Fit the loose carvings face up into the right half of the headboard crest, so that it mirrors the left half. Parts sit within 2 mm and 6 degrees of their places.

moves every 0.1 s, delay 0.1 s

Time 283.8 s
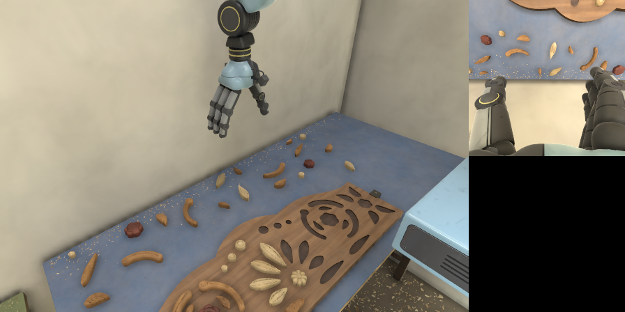C534 R501597442500600500420500440153t500408676i530590678m500590678r470590678e575454394

hold
R500499500
R500495500e500495500
R500490500e500489500
R501484500e500484500
R501481500e500481500
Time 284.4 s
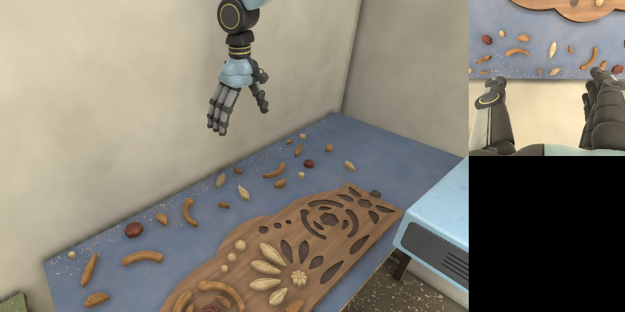C534 R501595442500600500420500440153t500408676i530590678m500590678r470590678e576452394

R500476500e501478499
R500472500e502476498
R500475500e501477499
R500478500e500478500
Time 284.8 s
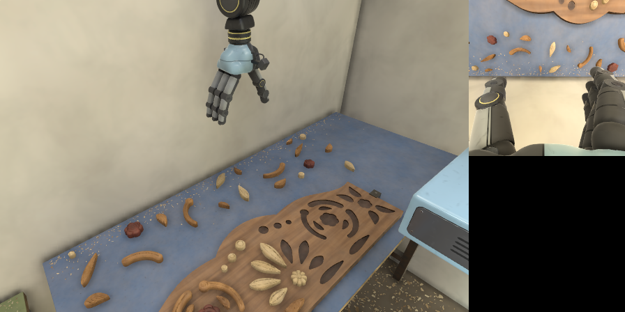C534 R501585442500600500420500440153t500408676i530590678m500590678r470590678e576443393

R500480500e499479501
R500479500e500478500
R501478499e500478500
R500477500e500478500
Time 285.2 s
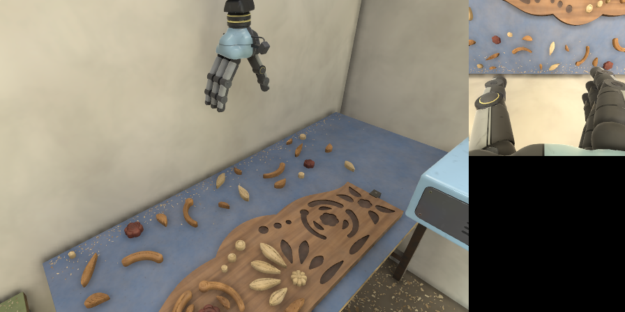C534 R501576442500600500420500440153t500408676i530590678m500590678r470590678e576434393

R500478500e500478500
R500479500e500479500
R500480500e500479500
R500478500e500479500
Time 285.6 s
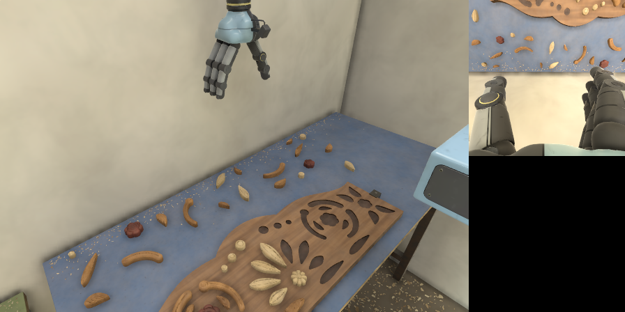C534 R501567442500600500420500440153t500408676i530590678m500590678r470590678e576425393

R500479500e500479500
R500479500e500479500
R500480500e500479501
R500478500e500478500
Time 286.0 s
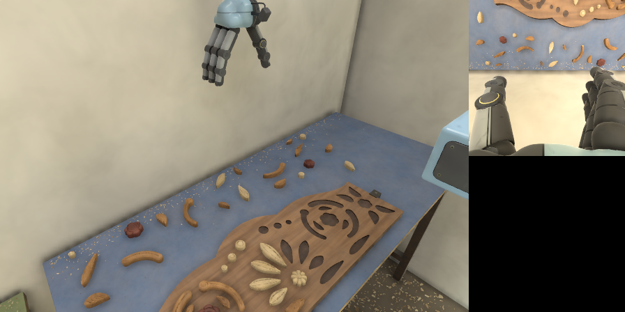C534 R501558442500600500420500440153t500408676i530590678m500590678r470590678e576416393

R501478500e500478500
R501478500e500478500
R500478500e500478500
R500478500e500478500
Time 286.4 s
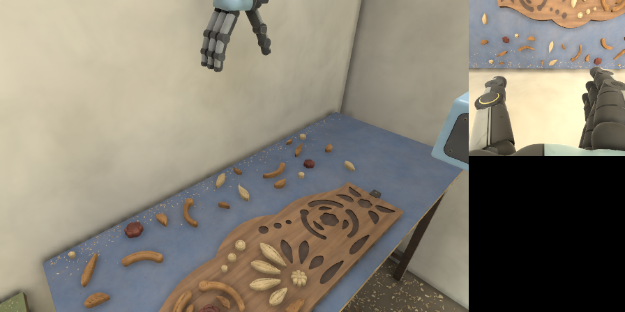C534 R501549442500600500420500440153t500408676i530590678m500590678r470590678e576407393

R500478500e500478500
R500480500e499479501
R500484500e498481502
R500489500e498486502
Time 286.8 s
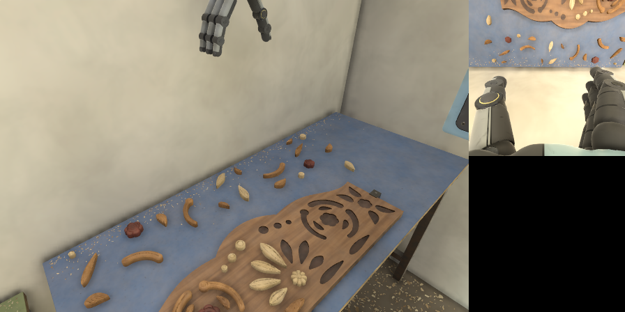C534 R501540442500600500420500440153t500408676i530590678m500590678r470590678e576398393

Re499492501
hold
hold
hold
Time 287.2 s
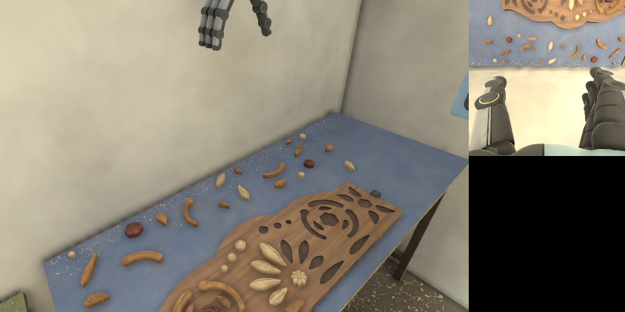C534 R501538442500600500420500440153t500408676i530590678m500590678r470590678e575394394

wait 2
B500500503
B502500511
B503500523
R499499499 B505500535
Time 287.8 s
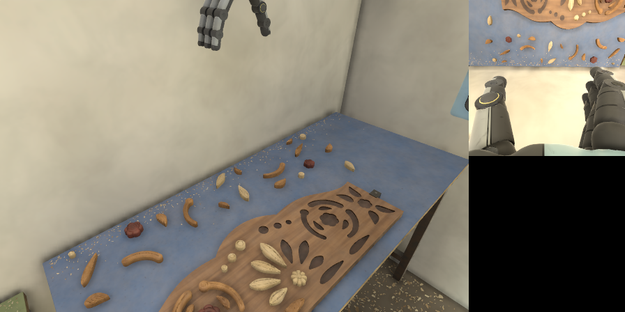C534 R500537441500600500421500439153t500408676i530590678m500590678r470590678e575394393

B506500545
R499499498 B508500555
B509501563
B510501569
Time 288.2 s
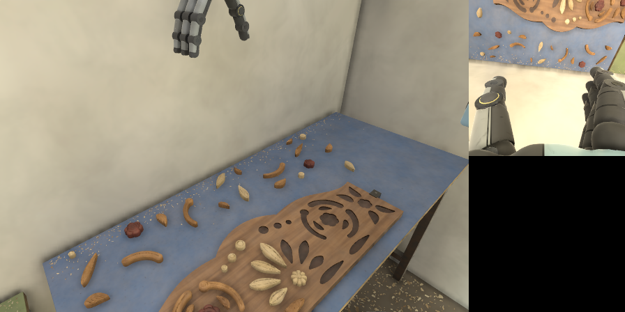C534 R485537425500600500429500430153t500408676i530590678m500590678r470590678e565394387

B511501573
R500500499 B511501576
B511501577
B511501576
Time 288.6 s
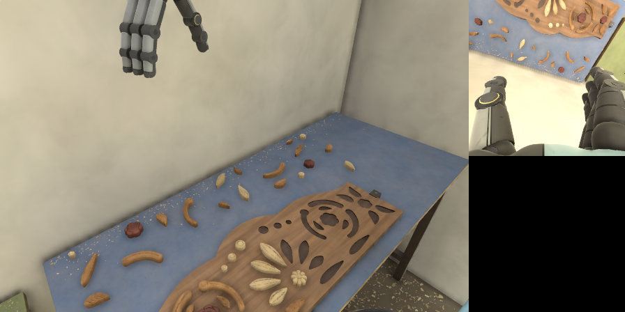C534 R464537395500600500445500416153t500408676i530590678m500590678r470590678e550394375

B510501574
B510501569
B509501562
B508501554
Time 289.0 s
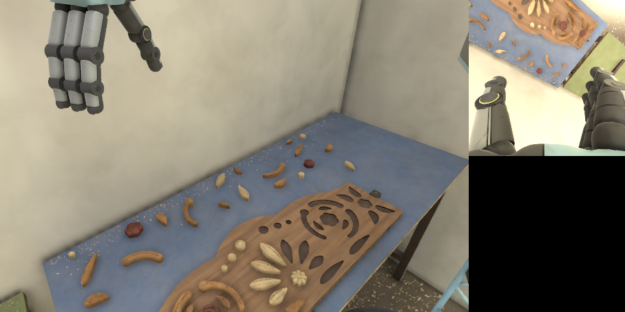C534 R451537364500600500462500407153t500408676i530590678m500590678r470590678e539394359

R500500502 B506500546
B505500535
R501499502 B503500524
B502500512
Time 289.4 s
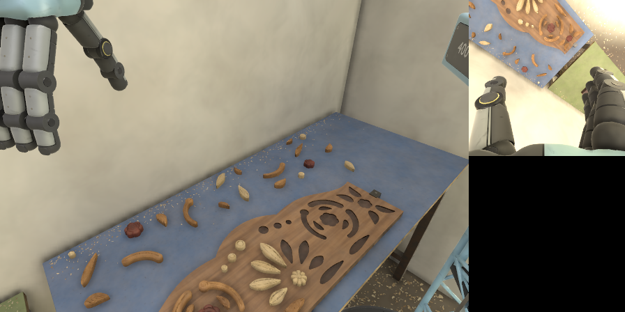C534 R445537337500600500477500403153t500408676i530590678m500590678r470590678e533394348

R501500502
hold
R500500501
hold
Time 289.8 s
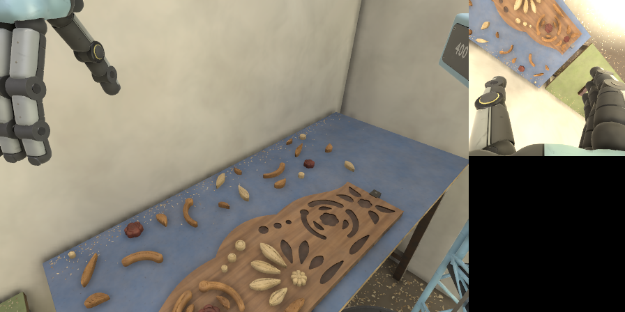C534 R445537334500600500479500402153t500408676i530590678m500590678r470590678e532394347

hold
hold
Ri500504499r500504499
Ri500514494r500514494
Ri500522488r500522488
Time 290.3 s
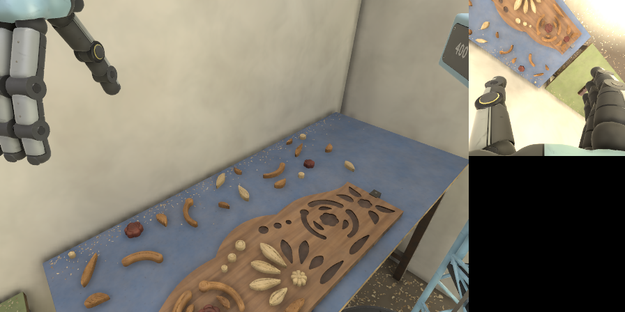C534 R445537334500600500479500402153t500408676i530593677m500590678r470593677e532394347

Ri500520488r500520488
Ri500516489r500516489
Ri500515489r500515489
Ri500511491r500511491
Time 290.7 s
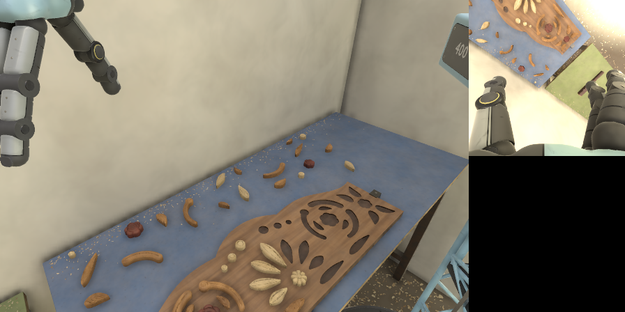C534 R445537334500600500479500402153t500407676i530616664m500590678r470616664e532394347

hold
Rt500501500
R497508501t500504500m500496500
R492519502t500507500m500493500
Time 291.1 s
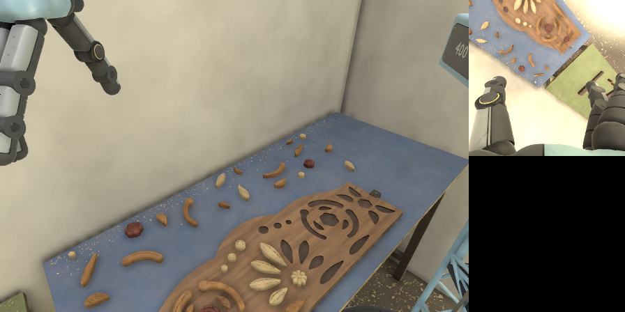C534 R445537334500600500479500402153t500408676i530624657m500590678r470624657e532394347

R484535503500508500500t500510500m500490500
R478547504500518500500t500511500m500490500
R475555504500528500500t500510500m500489500
R474559505500534501500t500508499m500489499
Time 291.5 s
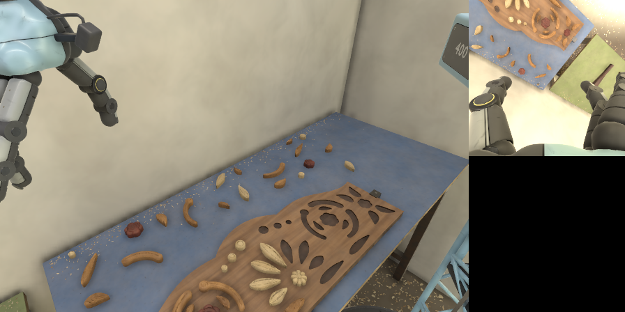C534 R438553335501600500463500407135t500419676i530625657m500578679r470625657e522402346

R474559506500539501500t500506499m500490499
R475557506500542501500t500506500m500490500
R475554505501544502500t500506500m500490500
R477553504501544502500t500508500m500489500
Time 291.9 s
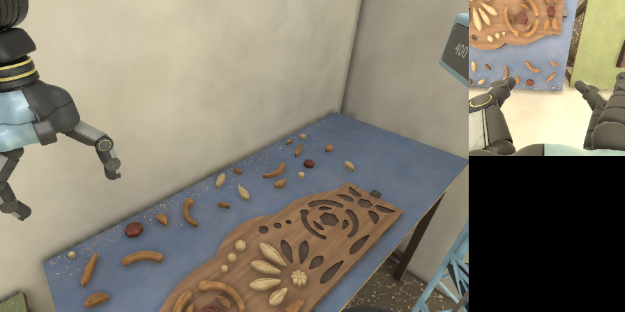C534 R427577337501600499419500442115t500427676i530625657m500565678r470625657e506420340

R477551504501544502500t500509500m500488500
R477550505501544501500t500509500m500488500
R478550505500544501500t500509500m500488500
R480552504500544502500t500509500m500488500
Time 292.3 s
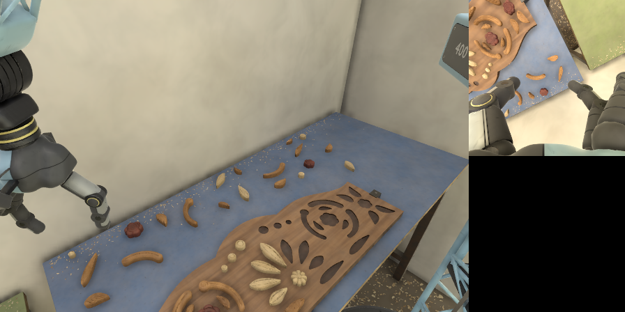C534 R417598339501600500400501502092t500436676i530625657m500551678r470625657e494440331

R483555503501544502500t500509500m500488500
R487558502501544502500t500509500m500488500
R492562501501542502500t500509500m500488500
R497564501501540502500t500509500m500490500
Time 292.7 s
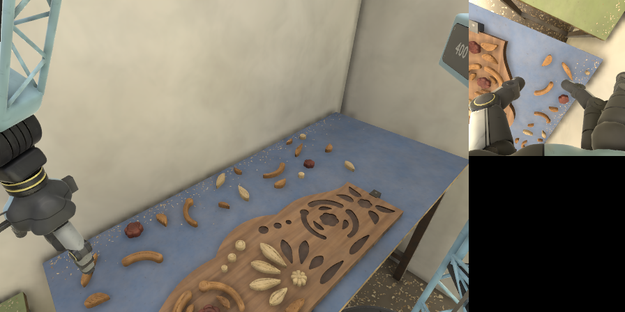C534 R411618339500600500416500554072t500444676i530625657m500539678r470625657e486463324

R500559500501533502500t500510500m500495500
R500552500501526502500t500511500m500497500
R500540500500517501500t500512500
R501528500500510501500t500512500
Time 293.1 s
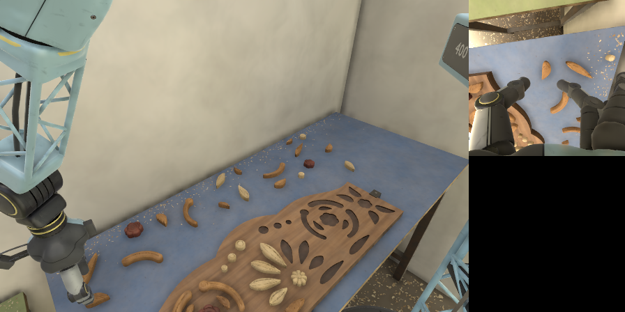C534 R410645340500600502454498589050t500456676i530625657m500530678r470625657e483486319

R500514500t500502499m500497499
R501506500500501501500t500507498i500496503m500487497r500496503
Rt500503499i500500501m500500501r500501500
Rt500505500i500501499m500503501r500501499
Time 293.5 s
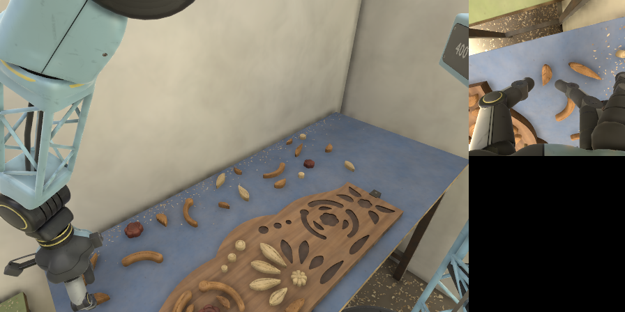C534 R411651340500600502459498591036t500464675i530623658m500523677r470623658e483493319

hold
R499500499t500503501
R497502499500498500500
R496503499500497500500
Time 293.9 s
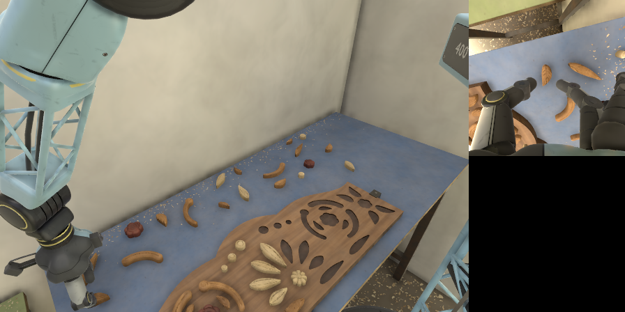C534 R410651340499600502459498591038t500468676i530624657m500528678r470625657e482493319

R497503500
R499502500
R500503500
R500505500e500505495
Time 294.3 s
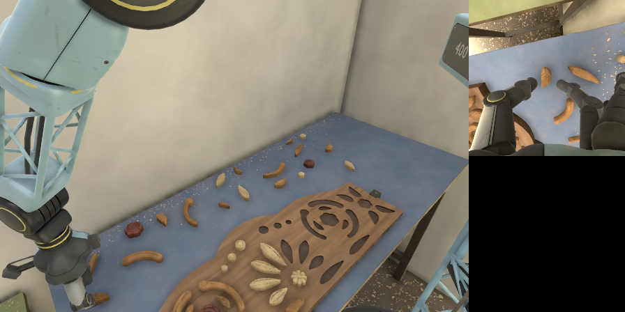C534 R409652339499600502457498590037t500469676i530625657m500529678r470625657e482495319

R500506501e499507496
R500506500e500507499
R500505500e500505501
R500506500e500506501
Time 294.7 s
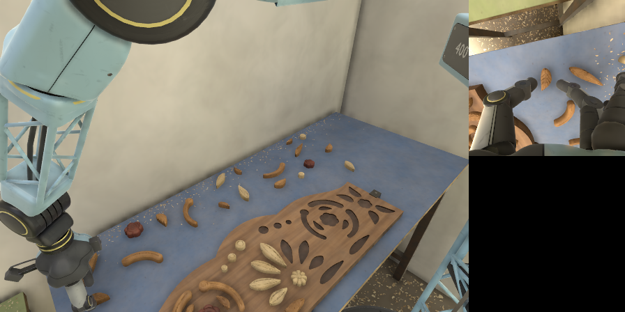C534 R409654339499600502457498590037t500469676i530625657m500529678r470625657e483498318

R500506500
R501506500
R501505500
R500505500
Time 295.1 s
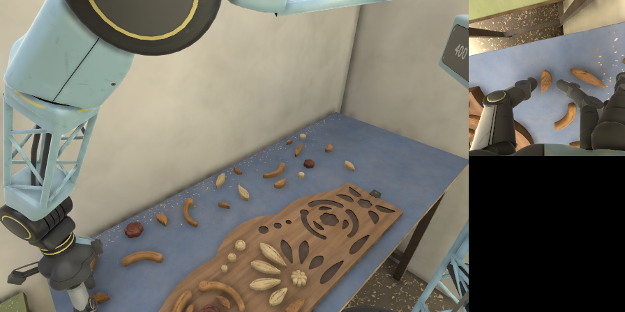C534 R409657339499600502457498590037t500469676i530625657m500529678r470625657e483500319

R500505500
R500504500
R500503500
R500504500
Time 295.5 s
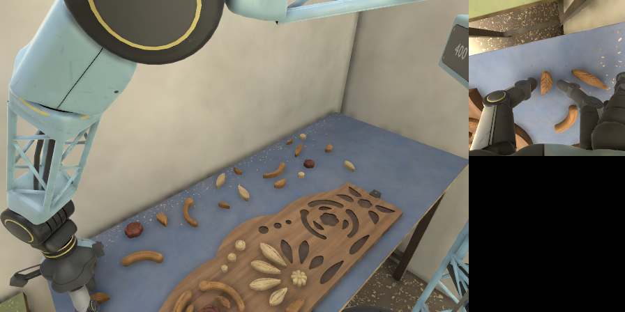C534 R409659339499600502457498590037t500469676i530625657m500529678r470625657e483502319

R500504500
R500504500
R500504500
R500500500
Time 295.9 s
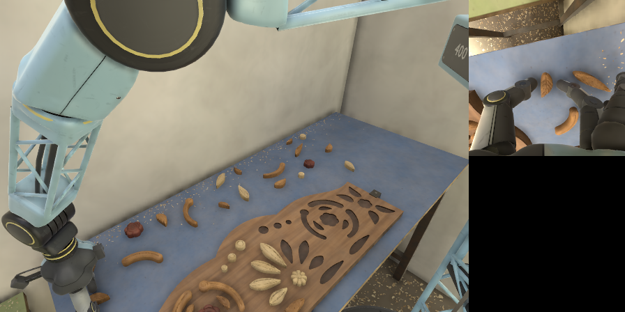C534 R409660339499600501457498590036t500469676i530625657m500529678r470625657e483504319

hold
hold
hold
hold
hold
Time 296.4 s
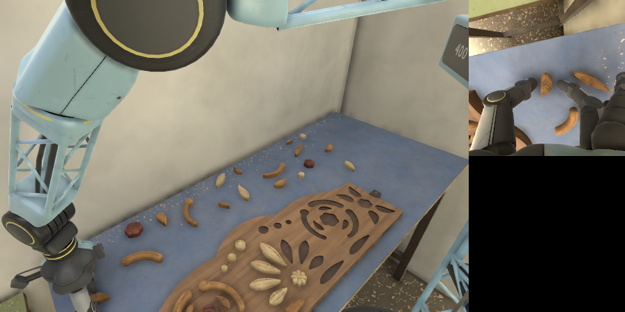C534 R409660339499600501457498590036t500469676i530625657m500529678r470625657e483504319

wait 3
R502500501t500504500m500496500
R503500501t500505500m500493500
R503500501t500505500m500495500
Rt500505500m500495500
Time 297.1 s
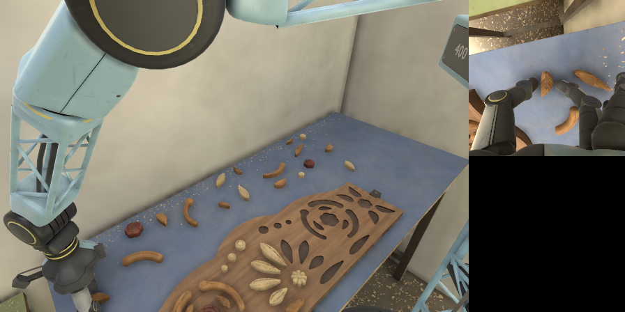C534 R410660339499600501457498590029t500472676i530625657m500525678r470625657e483503319

Rt500505500m500495500
Rt500502500m500499500
Rt500503499i500497503m500495498r500497503
R500498500i500495505r500495505
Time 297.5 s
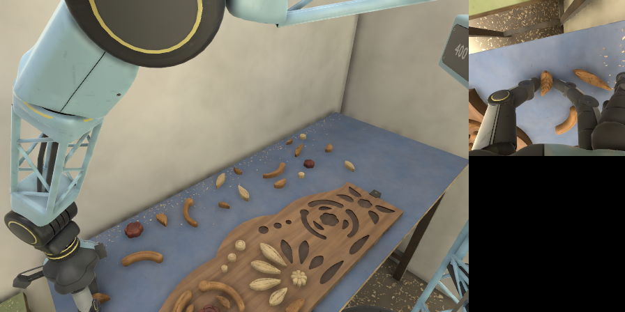C534 R410660339499600501457498590023t500476676i530625657m500522678r470625657e483503319

R500488500t500504499i500493506r500493506
R502475501i500493506r500493506
R514467506500497500500i500496503m500496499r500496503
R530467513500494500500i500496503r500496503
